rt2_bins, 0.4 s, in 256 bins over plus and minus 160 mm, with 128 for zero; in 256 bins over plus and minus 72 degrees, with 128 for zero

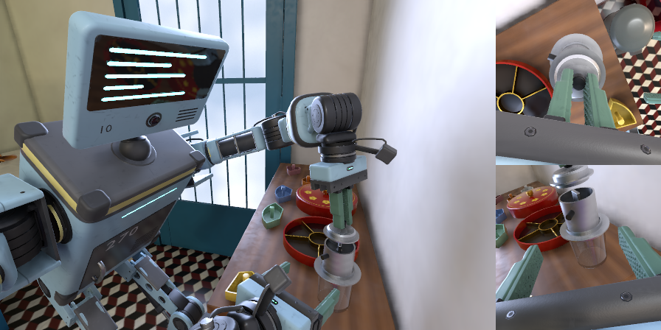R 594 -35 135, 25 95 -18, 97 -25 0, 85. L 628 84 203, 18 -10 -98, -47 -89 0, 14. Base. Camera 669 -381 472, -45 83 -33, 88 47 -2

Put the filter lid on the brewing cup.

0 128 128 128 128 128 128 59 129 128 111 128 129 128 253 128 128 128
